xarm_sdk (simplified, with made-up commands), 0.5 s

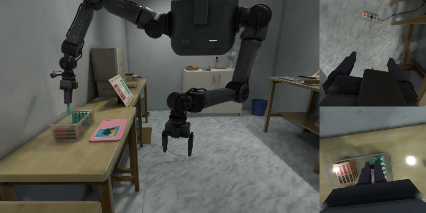R 279 -690 150, 6 -15 -99, -93 -36 0, 14. L 390 -38 14, 0 0 -100, 0 -100 0, 94. Base. Camera 1043 107 408, -91 -30 -29, -31 95 -1
right.set_servo_cartesian([278.9, -690.3, 149.7, -179.8, -9.4, -69.1])
right.set_gripper_position(126)
left.set_servo_cartesian([390.4, -37.8, 13.8, -180.0, 0.0, 0.0])
left.set_gripper_position(850)
base.move(0.0, 0.0, 0.0)

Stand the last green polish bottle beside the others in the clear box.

right.set_servo_cartesian([278.7, -690.5, 91.6, -179.8, -9.6, -69.1])
right.set_gripper_position(117)
left.set_servo_cartesian([390.4, -37.7, 13.8, -180.0, 0.0, 0.0])
base.move(0.0, -0.1, 0.0)
